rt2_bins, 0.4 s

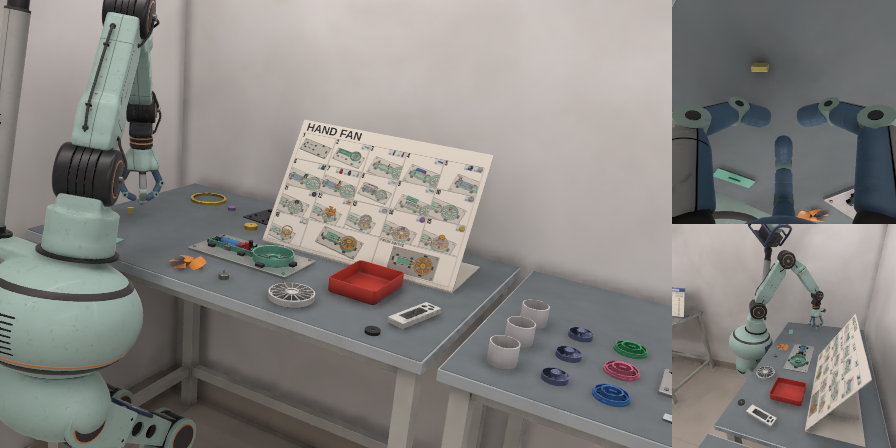R 345 219 47, 0 -1 -100, 31 -95 1, 28, tips 0 -22 132, 19 11 132, -19 11 132. Base. Camera -1092 -1137 646, 84 44 -30, 49 -87 9

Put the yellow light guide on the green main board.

0 129 153 120 128 127 126 205 128 128 128 128 128 128 128 128 128 128 128 128
